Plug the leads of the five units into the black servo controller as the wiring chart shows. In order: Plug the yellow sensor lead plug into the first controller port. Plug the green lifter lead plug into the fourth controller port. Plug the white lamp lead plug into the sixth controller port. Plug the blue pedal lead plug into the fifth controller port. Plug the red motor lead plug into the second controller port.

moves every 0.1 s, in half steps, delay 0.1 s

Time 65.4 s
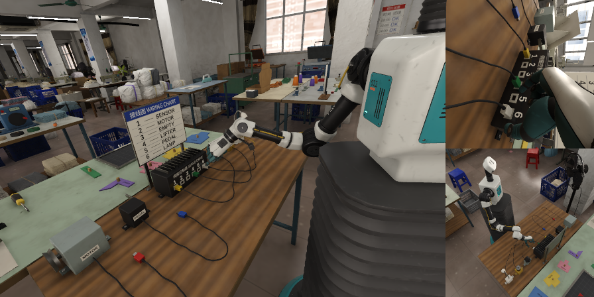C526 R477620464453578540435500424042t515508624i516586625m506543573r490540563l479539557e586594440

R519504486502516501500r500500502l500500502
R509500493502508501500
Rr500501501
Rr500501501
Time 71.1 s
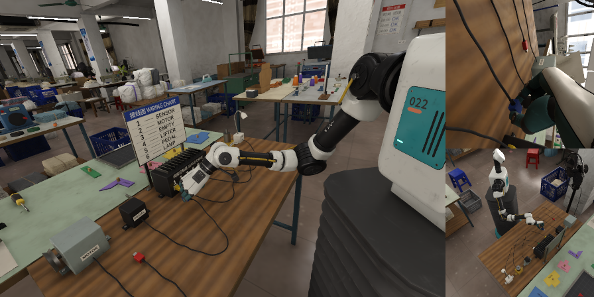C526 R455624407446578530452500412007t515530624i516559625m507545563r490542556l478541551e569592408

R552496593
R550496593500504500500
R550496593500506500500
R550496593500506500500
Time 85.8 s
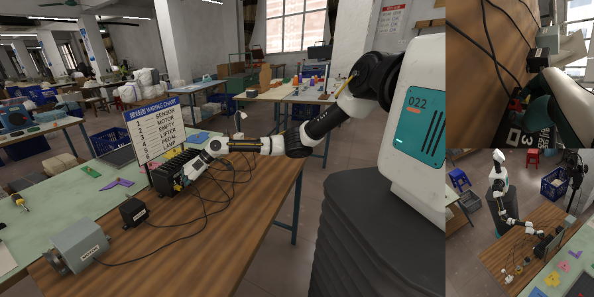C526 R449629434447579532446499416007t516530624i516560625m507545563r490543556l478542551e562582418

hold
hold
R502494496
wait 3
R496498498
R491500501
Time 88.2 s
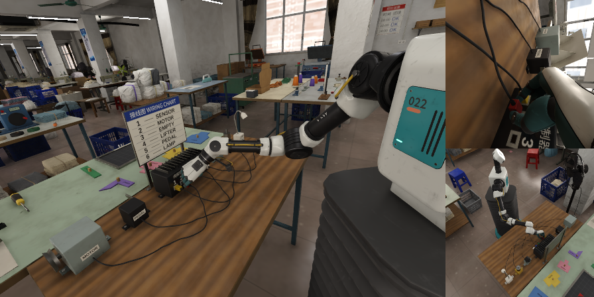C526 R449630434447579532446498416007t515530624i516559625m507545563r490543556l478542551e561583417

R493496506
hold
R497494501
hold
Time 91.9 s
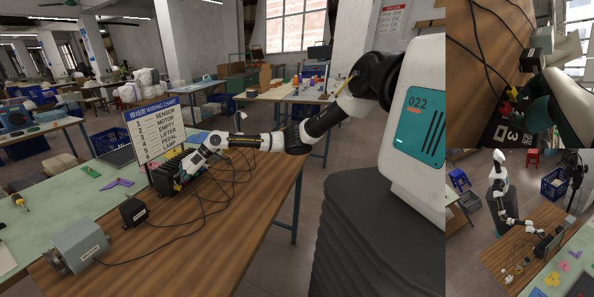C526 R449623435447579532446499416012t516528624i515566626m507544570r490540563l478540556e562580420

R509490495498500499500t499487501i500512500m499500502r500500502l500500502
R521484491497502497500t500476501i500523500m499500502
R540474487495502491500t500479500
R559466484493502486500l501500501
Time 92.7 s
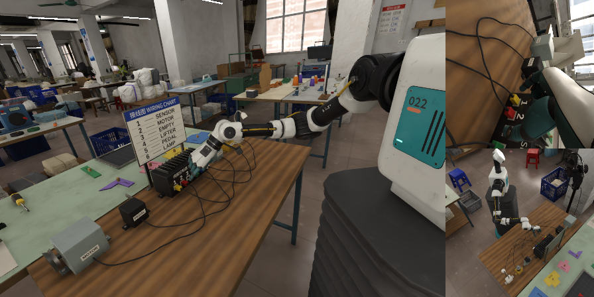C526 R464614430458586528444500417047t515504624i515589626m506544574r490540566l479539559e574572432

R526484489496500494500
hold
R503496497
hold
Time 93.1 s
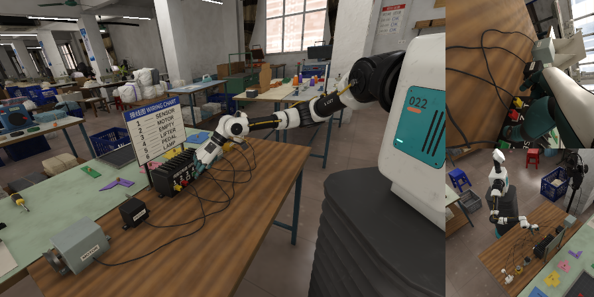C526 R469612429461588526444500417047t515504624i515589626m506544574r490540566l479539560e579563438

hold
hold
hold
hold
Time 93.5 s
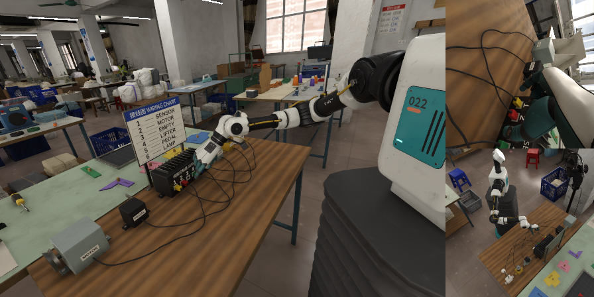C526 R469612429461588526444500417047t515504624i515589626m506544574r490540566l479539560e579563438

hold
hold
hold
hold
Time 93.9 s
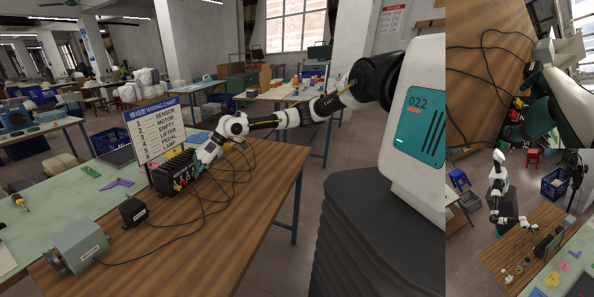C526 R469612429461588526444500417047t515504624i515589626m506544574r490540566l479539560e579563438

done
